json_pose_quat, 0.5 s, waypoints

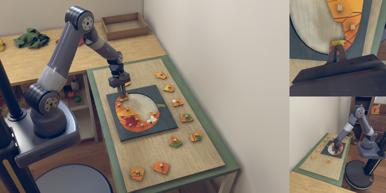R 478 89 850, 1 -25 -97, -100 -7 0, 11. Base. Camera -31 -985 1915, 38 63 -67, 85 -52 0
{"arm": {"position": [0.478, 0.089, 0.850], "rotation": [0.086, 0.727, -0.675, 0.090], "gripper": 0.011}, "base": [0.000, 0.000, 0.000]}

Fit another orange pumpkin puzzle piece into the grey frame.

{"arm": {"position": [0.477, 0.090, 0.847], "rotation": [0.088, 0.723, -0.680, 0.088], "gripper": 0.000}}
